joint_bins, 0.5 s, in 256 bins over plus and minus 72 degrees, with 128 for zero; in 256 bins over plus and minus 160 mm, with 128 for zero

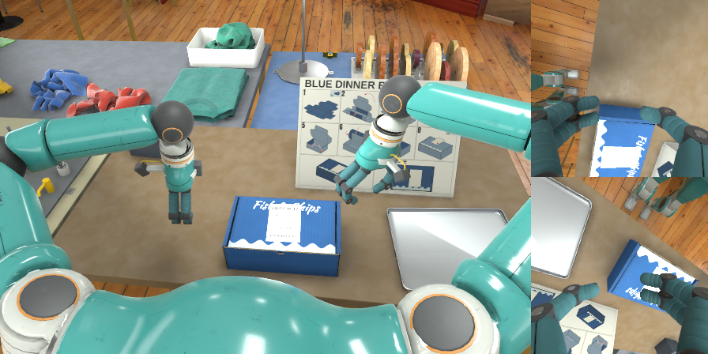R joints 111 77 -82 110 111 -79 -64, 451 -192 197, 0 17 -99, -51 85 14, 50, tips 0 -34 131, 12 33 132, -12 33 132. L joints 99 66 -64 122 92 -98 -96, 426 178 182, 14 11 -98, 98 10 15, 50, tips 0 34 131, 12 -33 132, -12 -33 132. Torso joints 450. Base. Camera -196 -77 805, 75 10 -65, 9 -99 -5

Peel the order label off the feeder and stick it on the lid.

128 129 128 128 128 128 127 101 128 128 128 128 128 128 128 128 128 128 128 128 128 128 128 128 102 128 128 128 128 128 128 128 128 128 128 128 128 128
